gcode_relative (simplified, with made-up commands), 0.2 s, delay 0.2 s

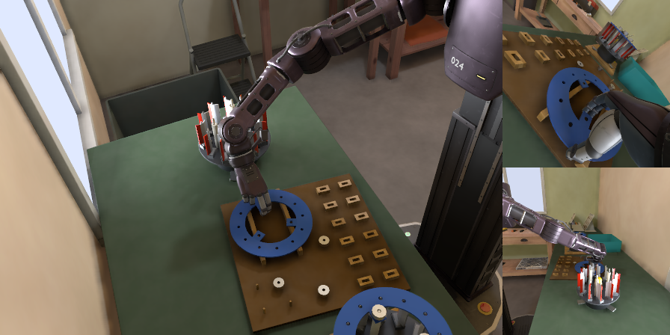R 550 -188 899, -1 -2 -100, 11 99 -2, 56, tips 13 3 105, 20 72 105, 5 72 105, -8 33 49, -18 33 44. Base. Camera 890 503 1853, -29 -62 -73, -86 51 -9

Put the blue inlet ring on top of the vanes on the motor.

G91 G1 X-5.6 Y-15.3 Z36.5 A0.2 B0.0 C-1.6 S41.1
M100 (little) -0.3 1.0 -0.8
